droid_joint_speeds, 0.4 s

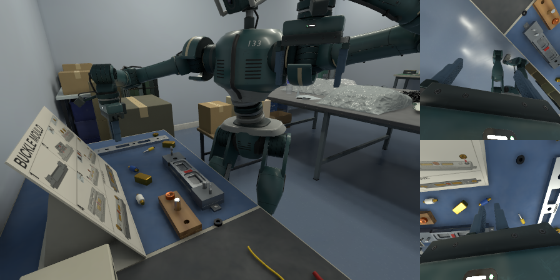R joints 63 58 -61 104 78 -99 -118, 448 -298 933, -1 1 -100, -34 -94 0, 19. L joints 109 67 -77 123 -66 111 -119, 330 271 1130, 0 1 -100, 0 -100 -1, 110. Torso joints 397. Base. Camera 868 363 1188, -78 -51 -36, -54 84 -3

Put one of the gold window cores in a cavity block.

[0.00, 0.00, 0.00, 0.00, 0.00, 0.00, 0.00, 0.82, 0.00, 0.00, 0.00, 0.00, 0.00, 0.00, 0.01, 0.00, 0.000, 0.054, 0.078, -0.588]
